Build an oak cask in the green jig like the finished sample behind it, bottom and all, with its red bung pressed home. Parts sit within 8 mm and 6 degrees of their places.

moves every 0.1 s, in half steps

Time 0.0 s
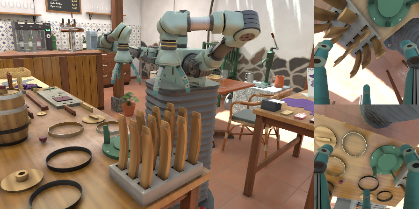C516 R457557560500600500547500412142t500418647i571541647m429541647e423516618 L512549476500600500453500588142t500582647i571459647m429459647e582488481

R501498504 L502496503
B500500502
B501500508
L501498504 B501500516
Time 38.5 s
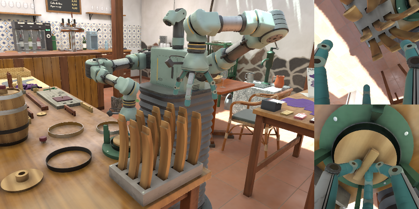C516 R470617510498600497540504592011t500481646i506509642m494509642e421545559 L533549450500600500434500575142t500582647i571459647m429459647e601488471

hold
hold
hold
Ri488485489m511485489
hold
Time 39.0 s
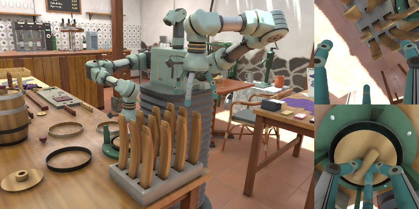C516 R470620510498600497540504592011t500481646i506509642m494509642e421546559 L533549450500600500434500575142t500582647i571459647m429459647e601488471

R500498503
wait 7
Rt500516493i491491493m509491493
Rt500505498i498497498m502497498
Rt500499500i502500500m498500500
Rt500498500i503501500m497501500
Rt500497500i504501500m496501500
Rt500496500i504501500m496501500
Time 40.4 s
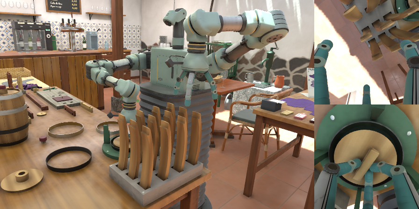C516 R470620510498600497540504592017t500478646i509511642m491511642e421546559 L533549450500600500434500576142t500582647i571459647m429459647e601488471

hold
Rt500497500
R500490503i500501500m500501500
R500462503t500498500i499500500m501500500
R498428503t500500501i502501501m497501501
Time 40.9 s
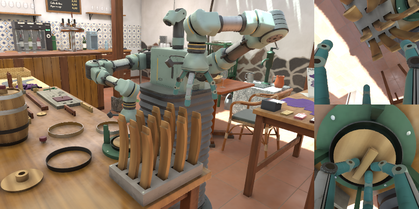C516 R470618510498600497540504592022t500475646i511512642m489512642e421545559 L533549450500600500434500575142t500582647i571459647m429459647e601488471

R496398502i506501503m493501503
R490386500i508501504m492501504
R467388491500494500500i507501503m493501503
R436400480498490499500i505500502m495500502
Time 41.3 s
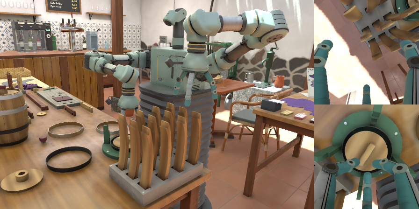C516 R468600509498600496539504592029t500475647i518512646m482512646e419533560 L533549450500600500434500576142t500582647i571459647m429459647e601488471

R401430467497484500500
R375466459497480500500
R365508456496478502500i501500500m499500500
R363538455494478501500
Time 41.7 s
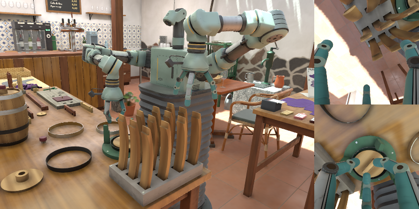C516 R449593503499600495529505596032t500475647i521512647m479512646e415526567 L533549450500600500434500576142t500582647i571459647m429459647e601488471

R365556456494478501500
R366564457494478501500
R368564458496478502500
R374562460496480502500
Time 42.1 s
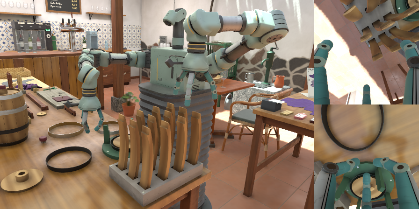C516 R426603494500600492517507598033t500475647i521512646m479512646e414533568 L533549450500600500434500575142t500582647i571459647m429459647e601488471

R394550467496482502500
R418538474496486502500
R454522485
R479508495
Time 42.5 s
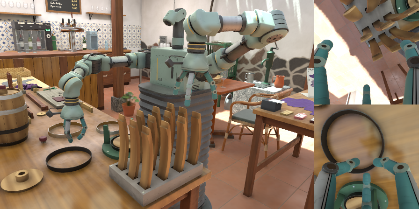C516 R411611489500600491508509599033t500475647i521512646m479512646e416539564 L533549450500600500434500576142t500582647i571459647m429459647e601488471

hold
hold
hold
R500502503t500501500
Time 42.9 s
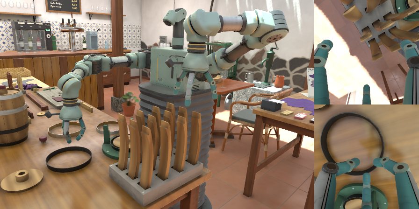C516 R410611489500600491508509599033t500475647i521512646m479512646e417540564 L533549450500600500434500576142t500582647i571459647m429459647e601488471

R501530506497500500500
R501562508497498500500
R502580511
R503580517
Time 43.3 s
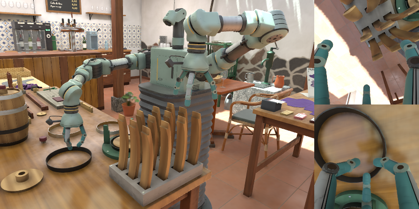C516 R410621490500599490507510599032t500476647i521512646m479512646e417545564 L533549450500600500434500576142t500582647i571459647m429459647e601488471

R501554540
R501528569
R499506592
R498502604
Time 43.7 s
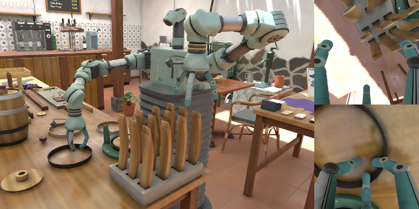C516 R410626500499599489507511599031t500476647i520510646m479511646e412548572 L533549450500600500434500575142t500582647i571459647m429459647e601488471

R498502604m500501501
R499502599i501503501
R499496578m500502501
R499486553m500503501
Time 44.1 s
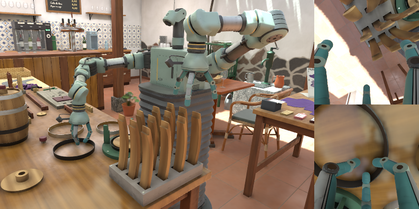C516 R409626515499599489507511599030t500476647i520512646m480511647e404546587 L533549450500600500434500576142t500582647i571459647m429459647e601488471

R501462520
R500434490502498501500m499501500
R502410452507490500500i501500500
R505402427514482500500i500499500
